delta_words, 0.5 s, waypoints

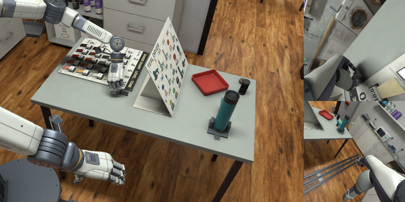R -82 740 398, 0 100 0, 96 0 27, 96, tips 15 -12 123, 21 106 124, 4 106 125, -13 107 122, -28 104 102. L -82 1004 1020, 25 97 -6, 24 0 97, 15, tips 15 -26 124, 15 -68 126, 6 -43 74, -10 -40 66, -21 -39 60. Base. Camera 1827, 7 72 69, 100 -9 0

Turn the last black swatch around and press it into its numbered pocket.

R down 1 L down 2 near 1 tipaway 0 close 15t502485497i502515496m500500497r500500497l501500497 B500500500
